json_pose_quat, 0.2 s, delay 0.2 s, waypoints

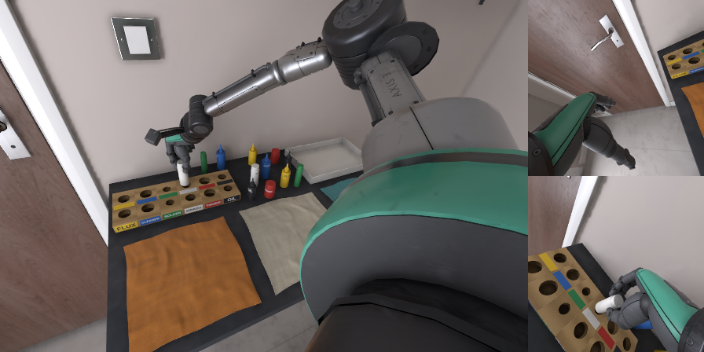R 598 -352 100, 1 -2 -100, 100 -9 2, 19, tips 15 28 124, 24 62 125, 6 62 125, -10 43 56, -22 41 51. L 461 64 192, 0 0 -100, -100 0 0, 96, tips 15 12 123, 21 -106 124, 4 -106 125, -13 -107 122, -28 -104 102. Base. Head -50 35. Camera 104 -68 522, 45 -63 -63, -76 -64 8
{"right": {"position": [0.598, -0.352, 0.100], "rotation": [0.013, 0.738, 0.675, -0.002], "gripper": 0.019, "thumb": [0.015, 0.028, 0.124], "index": [0.024, 0.062, 0.125], "middle": [0.006, 0.062, 0.125], "ring": [-0.010, 0.043, 0.056], "little": [-0.022, 0.041, 0.051]}, "left": {"position": [0.461, 0.064, 0.192], "rotation": [0.000, 0.707, -0.707, 0.000], "gripper": 0.096, "thumb": [0.015, 0.012, 0.123], "index": [0.021, -0.106, 0.124], "middle": [0.004, -0.106, 0.125], "ring": [-0.013, -0.107, 0.122], "little": [-0.028, -0.104, 0.102]}, "base": [0.000, 0.000, 0.000], "head": [-0.878, 0.618]}

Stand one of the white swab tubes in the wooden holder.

{"right": {"position": [0.598, -0.356, 0.098], "rotation": [0.014, 0.738, 0.675, -0.003], "gripper": 0.004, "thumb": [0.016, 0.039, 0.121], "index": [0.023, 0.056, 0.123], "middle": [0.006, 0.056, 0.122], "ring": [-0.010, 0.043, 0.055], "little": [-0.021, 0.041, 0.051]}, "base": [0.000, 0.000, 0.001]}
